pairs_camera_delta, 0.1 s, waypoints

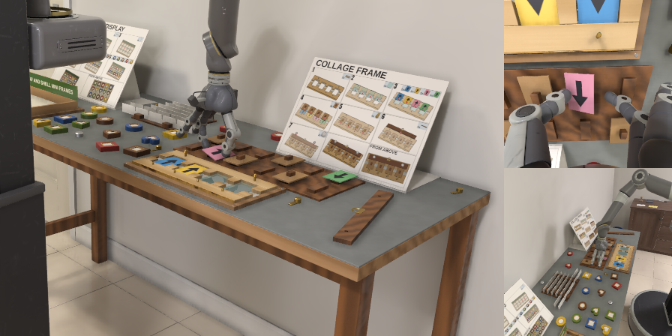R -99 -61 1770, -6 95 32, -69 -27 67, 60, tips 0 -42 176, 30 122 159, 0 41 179, -30 124 157. Base. Camera 539, 6 -95 -32

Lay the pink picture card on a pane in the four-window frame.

position x=+5 y=-8 z=-7 rotation rx=-0.1 ry=+0.3 rz=+0.3 grip=+1 thumb thumb_x=+0 thumb_y=+0 thumb_z=+0 index index_x=+0 index_y=+3 index_z=-3 middle middle_x=+0 middle_y=-1 middle_z=-1 ring ring_x=+0 ring_y=+0 ring_z=+0
